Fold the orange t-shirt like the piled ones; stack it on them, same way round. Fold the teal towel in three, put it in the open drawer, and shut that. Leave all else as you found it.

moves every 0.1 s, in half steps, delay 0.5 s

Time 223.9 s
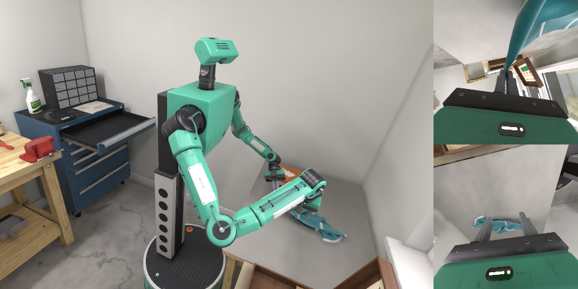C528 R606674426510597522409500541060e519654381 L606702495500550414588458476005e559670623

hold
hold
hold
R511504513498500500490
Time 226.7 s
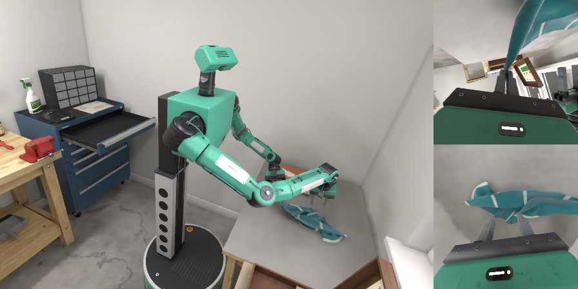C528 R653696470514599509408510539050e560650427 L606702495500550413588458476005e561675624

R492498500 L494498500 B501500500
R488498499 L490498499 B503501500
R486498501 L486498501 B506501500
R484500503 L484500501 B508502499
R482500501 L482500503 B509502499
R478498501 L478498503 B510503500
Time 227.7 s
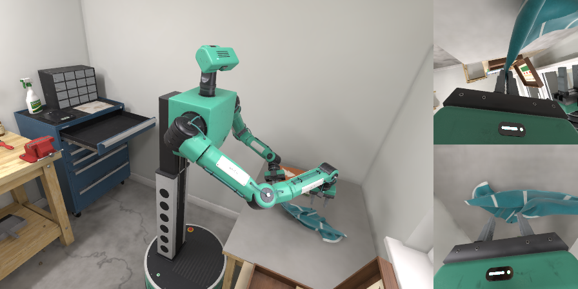C528 R652696470515598509408510539050e560652425 L606702495500550413588458476005e562674625

R470498504500498500500 L468498504 B516504499
R466500506 L466498504 B516504500
R465498508 L466498506 B516504500
R466496506 L466498506 B516504499
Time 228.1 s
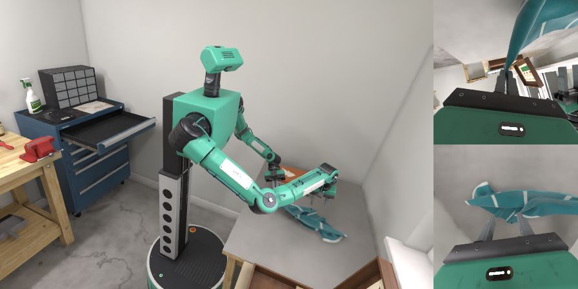C528 R652696470515598509408510539050e562655422 L605702495500550413588458476005e564674626

R466496504 L466498504 B515504499
R466500504 L466498504 B515504500
R468498506 L466498506 B515503500
R470498504 L470498506 B514503500
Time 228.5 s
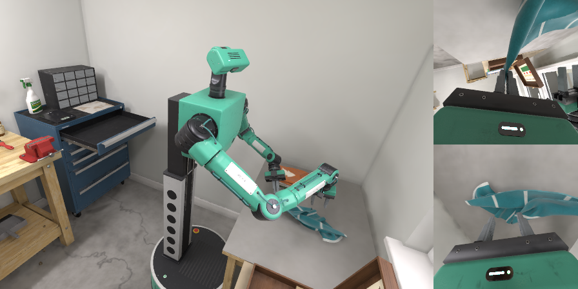C528 R653696470515598509408511538050e566658417 L606702494500550413588458476005e568673627

R472500502 L474498503e478504505 B513503499
R472498502 L474498503e478506503 B512503499
R476496505 L476498503e484502505 B511503500
R480498503 L480498503e492498506 B509502500
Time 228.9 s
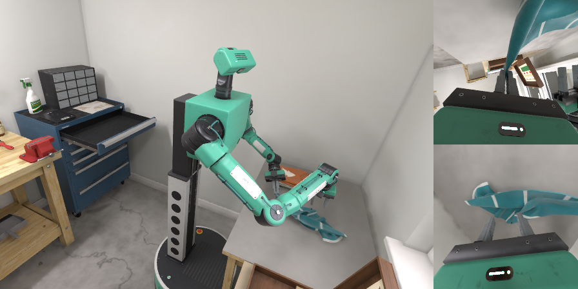C528 R652696470515598509408510538050e569661414 L605702494500550413588458476005e570672628

R484498503 L482498503e494498504 B507502500
R486498501 L486498501e494500502 B506502500
R488498501 L490498499e498500500 B504501500
L494500500
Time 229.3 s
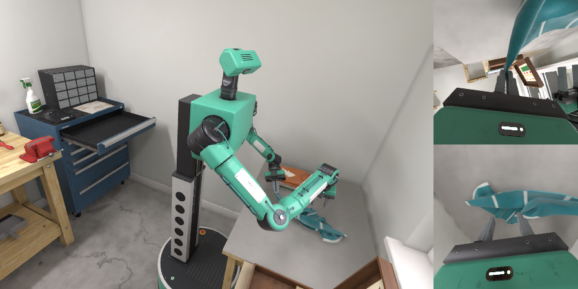C528 R652696470515598509408510539050e572664410 L606702494500550413588458476005e572672629

hold
hold
hold
L498498500
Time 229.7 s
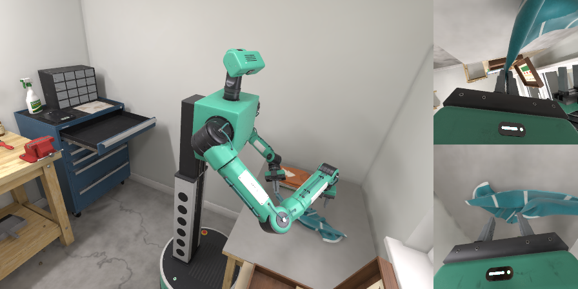C528 R653696470515598509408510539050e574665409 L606702495500550413587458476005e573672629

hold
hold
hold
R498500502500492500486
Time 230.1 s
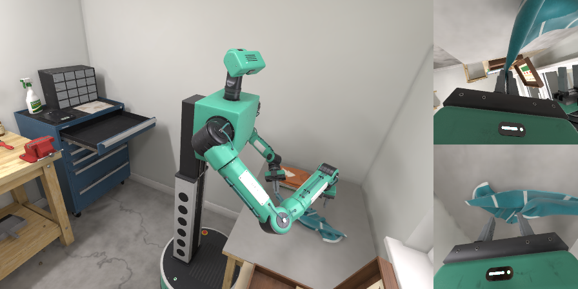C528 R652696470515598509408510539050e574665409 L606702494500550413587458476005e573671629

R498504504498486500500
R498506506498482500500
R498506508500482500500
R498506508500482500500
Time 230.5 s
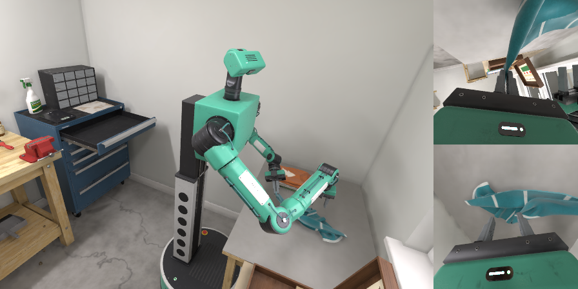C528 R653696470515598509408510539050e574665409 L606702494500550413587458476005e573671629

R498506508498480500500
R498506506498478500500
R498506506498478500500
R498506508498476500500
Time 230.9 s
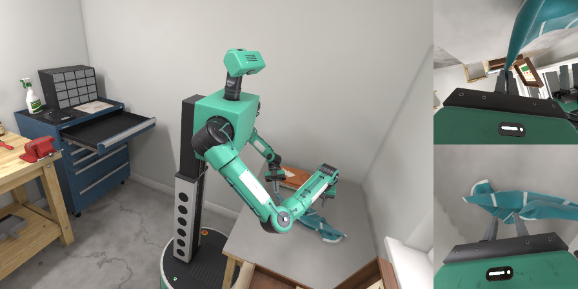C528 R653697471514599510405510529036e574664409 L606702494500550413588458476005e573671629

R497508510498474500500
R497510510498472500500
R497510510498472500500
R497508512498470500500
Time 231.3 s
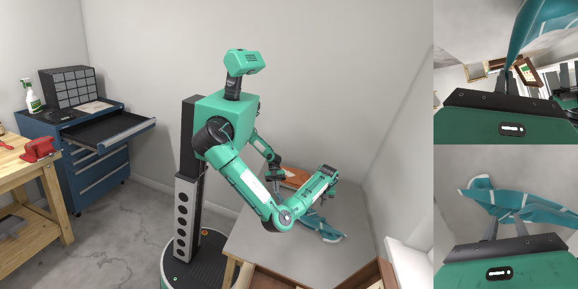C528 R653699473512599511401510514036e576663409 L606702494500550413587458476005e573671629

R497510512498468500500
R499510512498468500500
R499512512498468500500
R497512512498466500500
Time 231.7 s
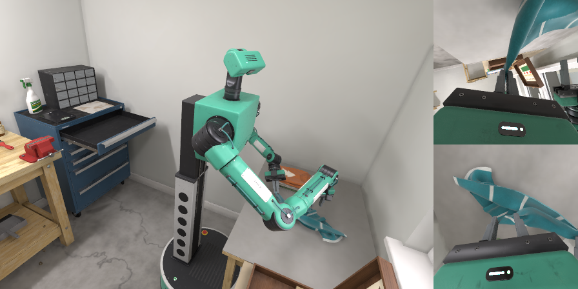C528 R653701475509599511401510494036e577662410 L606702494500550413587458476005e573671629

R497512512498464500500
R497512512498464500500
R499512512498464500500
R497512512496464500500
